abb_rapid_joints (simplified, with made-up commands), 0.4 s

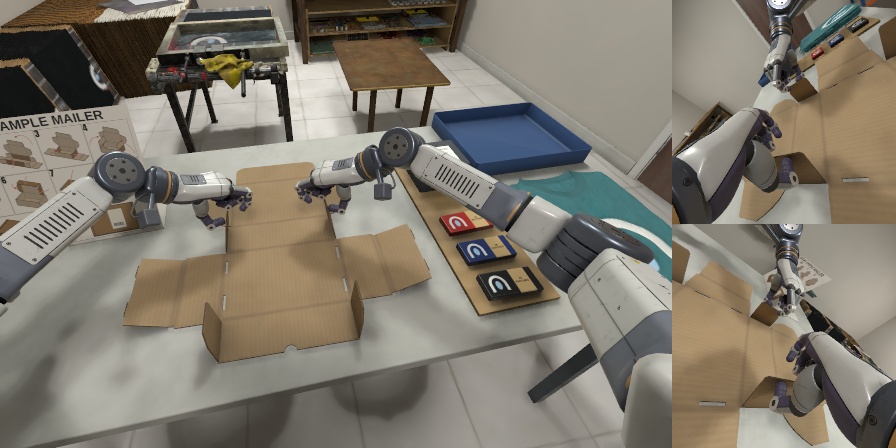R joints 60 35 -60 77 98 -51 -44, 643 -89 67, 12 26 -96, 37 88 29, 21, tips 17 23 105, 17 74 107, 6 44 74, -10 40 66, -21 39 59. L joints 63 34 -64 72 105 -53 -52, 649 92 67, 10 -27 -96, -31 91 -29, 21, tips 17 -23 105, 17 -74 107, 6 -44 74, -10 -40 66, -22 -39 59. Torso joints 640. Base. Head -12 46. Camera 125 -16 553, 68 -14 -72, -21 -98 0
T_ROB_R: MoveAbsJ [60.0,35.0,-60.4,77.0,97.9,-51.1,-44.1], v10, fine, tool0;
T_ROB_R: g_MoveTo 20.9;
T_ROB_R: Set_thumb [16.8,22.9,105.0];
T_ROB_R: Set_index [16.5,73.8,106.8];
T_ROB_R: Set_middle [6.2,43.8,73.9];
T_ROB_R: Set_ring [-9.7,40.4,65.6];
T_ROB_R: Set_little [-21.0,39.5,59.1];
T_ROB_L: MoveAbsJ [63.3,33.9,-64.1,71.9,105.1,-52.9,-51.5], v10, fine, tool0;
T_ROB_L: g_MoveTo 20.5;
T_ROB_L: Set_thumb [16.9,-23.2,105.3];
T_ROB_L: Set_index [16.5,-73.8,107.3];
T_ROB_L: Set_middle [6.1,-43.7,73.8];
T_ROB_L: Set_ring [-9.6,-39.9,66.0];
T_ROB_L: Set_little [-21.5,-38.7,59.3];
Set_torso [640.1];
Set_base [0.0,0.0,0.0];
Set_head [-11.9,46.0];

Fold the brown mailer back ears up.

T_ROB_R: MoveAbsJ [47.5,32.7,-52.5,78.6,103.7,-37.1,-54.7], v150, fine, tool0;
T_ROB_R: g_MoveTo 8.8;
T_ROB_R: Set_thumb [17.3,27.1,105.5];
T_ROB_R: Set_index [17.8,66.8,106.2];
T_ROB_R: Set_middle [6.3,43.7,71.1];
T_ROB_R: Set_ring [-9.6,40.3,62.9];
T_ROB_R: Set_little [-20.9,39.4,56.6];
T_ROB_L: MoveAbsJ [50.5,32.1,-54.9,73.8,112.1,-40.9,-62.7], v150, fine, tool0;
T_ROB_L: g_MoveTo 11.7;
T_ROB_L: Set_thumb [17.0,-26.0,105.5];
T_ROB_L: Set_index [17.3,-67.7,106.3];
T_ROB_L: Set_middle [6.1,-43.7,71.1];
T_ROB_L: Set_ring [-9.6,-39.8,63.2];
T_ROB_L: Set_little [-20.4,-38.9,56.7];
Set_base [0.0,-0.1,0.0];
